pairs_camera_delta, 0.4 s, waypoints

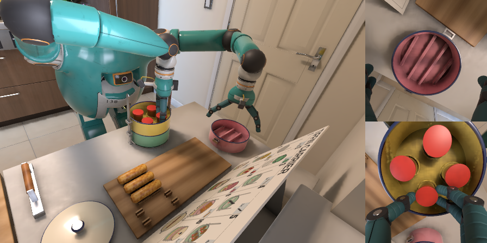R -74 -24 681, -12 81 57, -13 -59 80, 33, tips 0 -26 145, 12 25 146, -12 24 146. L 189 5 723, -12 81 57, -95 -27 19, 126, tips 0 94 133, 12 -92 135, -12 -92 135. Camera 1283, 12 -81 -57

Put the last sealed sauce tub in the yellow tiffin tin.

R: position x=+0 y=-12 z=-9 rotation rx=+0.0 ry=-0.4 rz=-0.4 grip=+6 thumb thumb_x=+0 thumb_y=-3 thumb_z=+0 index index_x=+0 index_y=+3 index_z=+0 middle middle_x=+0 middle_y=+3 middle_z=+0 | L: position x=-6 y=+32 z=+22 rotation rx=+0.2 ry=+0.1 rz=+0.0 thumb thumb_x=+0 thumb_y=-2 thumb_z=+2 index index_x=+0 index_y=+2 index_z=+1 middle middle_x=+0 middle_y=+3 middle_z=+1
